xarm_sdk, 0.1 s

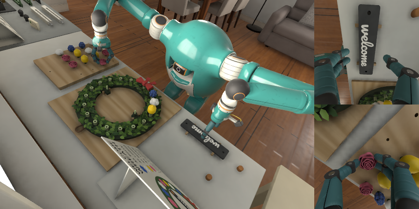R 397 -359 810, 0 1 -100, 78 -63 0, 31, tips 0 -23 145, 12 25 146, -12 24 146. L 339 319 844, -1 0 -100, 100 2 -1, 80, tips 0 49 146, 12 -48 147, -12 -48 147. Base. Camera 855 368 1413, -57 -37 -74, -68 71 16
right.set_servo_cartesian([396.8, -358.7, 810.2, -179.8, -0.2, 50.8])
right.set_gripper_position(208)
right.move_thumb(0.0, -23.2, 144.6)
right.move_index(11.5, 25.1, 146.5)
right.move_middle(-11.5, 24.4, 146.2)
left.set_servo_cartesian([339.2, 319.1, 843.7, -179.5, -0.2, 90.9])
left.set_gripper_position(537)
left.move_thumb(0.0, 48.8, 145.7)
left.move_index(11.5, -47.9, 147.0)
left.move_middle(-11.5, -47.9, 147.0)
base.move(0.0, 0.0, 0.0)

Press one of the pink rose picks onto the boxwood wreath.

right.set_servo_cartesian([396.8, -358.7, 825.2, -179.8, -0.2, 50.8])
right.set_gripper_position(107)
right.move_thumb(0.0, 6.9, 131.1)
right.move_index(11.5, 1.3, 137.7)
right.move_middle(-11.5, 0.4, 137.2)
left.set_servo_cartesian([339.2, 319.0, 844.1, -179.5, -0.2, 90.9])
left.set_gripper_position(539)
left.move_thumb(0.0, 48.9, 145.6)
left.move_index(11.5, -48.3, 147.0)
left.move_middle(-11.5, -48.3, 147.0)
base.move(-0.2, -0.1, 0.0)
